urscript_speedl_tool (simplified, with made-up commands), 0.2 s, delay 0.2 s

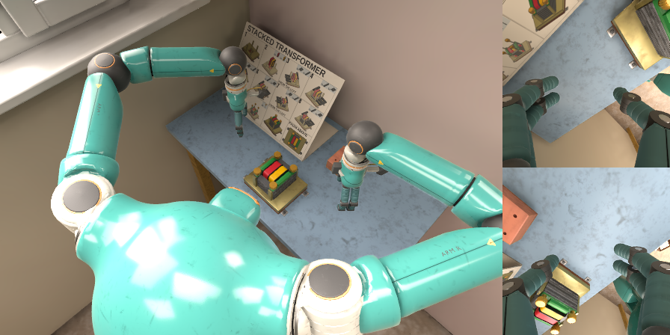R 204 770 408, -1 100 0, -3 0 -100, 69, tips 0 -44 146, 12 43 147, -12 43 146. L -76 770 667, 0 100 -1, -1 -1 -100, 69, tips 0 44 146, 12 -43 147, -12 -43 147. Base. Camera 916, -5 84 54, 100 6 0

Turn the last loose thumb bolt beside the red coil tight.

right: speedl(in_tool([0.000, 0.000, 0.000, 0.00, 0.00, 0.00]), a=5)
right: rq_move(113)
right: set_thumb([0.000, 0.000, 0.000])
right: set_index([0.000, 0.000, 0.000])
right: set_middle([0.000, 0.000, 0.000])
left: speedl(in_tool([0.000, 0.000, 0.000, 0.00, 0.00, 0.00]), a=5)
left: rq_move(114)
left: set_thumb([0.000, 0.000, 0.000])
left: set_index([0.000, 0.000, 0.000])
left: set_middle([0.000, 0.000, 0.000])
set_base([0.000, 0.000, 0.00])
